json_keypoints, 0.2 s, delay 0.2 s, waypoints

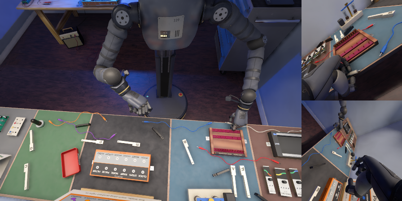R 504 -170 290, 47 -4 -88, 24 97 9, 15, tips 17 26 107, 17 68 108, 6 44 74, -10 40 66, -21 39 60. L 481 378 -4, -1 -9 -100, -99 16 -1, 9, tips 18 -29 107, 18 -62 107, 6 -43 74, -10 -40 66, -21 -39 59. Base. Camera 775 -88 944, -46 -4 -88, 3 100 -6
{"right": {"points": [446.9, -164.8, 395.3, 499.6, -186.7, 288.3, 508.1, -153.1, 291.3], "thumb": [16.9, 26.2, 106.5], "index": [17.4, 68.2, 108.1], "middle": [6.0, 43.7, 74.3], "ring": [-10.1, 40.1, 66.4], "little": [-21.4, 39.1, 60.0]}, "left": {"points": [481.3, 388.0, 115.3, 466.2, 380.1, -4.3, 494.8, 375.4, -4.1], "thumb": [17.6, -28.9, 106.5], "index": [17.8, -62.4, 107.5], "middle": [6.4, -43.2, 73.9], "ring": [-10.0, -40.5, 66.2], "little": [-21.1, -38.8, 59.5]}, "base": [0.0, 0.0, 0.000]}

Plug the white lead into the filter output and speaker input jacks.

{"right": {"points": [448.7, -165.7, 395.1, 500.4, -187.2, 287.5, 509.4, -152.9, 290.8], "thumb": [17.7, 25.3, 106.7], "index": [16.9, 68.5, 108.0], "middle": [6.0, 43.8, 73.7], "little": [-21.4, 39.1, 60.1]}, "left": {"points": [483.8, 387.4, 113.1, 470.3, 378.8, -6.5, 496.6, 374.5, -6.2], "thumb": [17.1, -31.4, 106.7], "index": [17.7, -64.2, 107.6], "middle": [6.3, -43.4, 74.2], "ring": [-10.1, -40.6, 66.4], "little": [-20.9, -38.5, 60.1]}, "base": [-0.1, 0.0, 0.000]}
